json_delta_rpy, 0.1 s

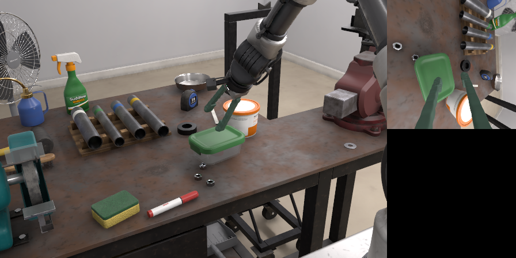R 725 -60 118, 60 8 -80, 79 11 60, 50. Camera -186 434 593, 81 -38 -44, -44 -90 -4

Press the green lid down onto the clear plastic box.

{"arm": {"position": {"x": 0.7, "y": 0.1, "z": -2.9}, "rotation": {"roll": -0.3, "pitch": 1.9, "yaw": -0.2}, "grip": 0.10}}
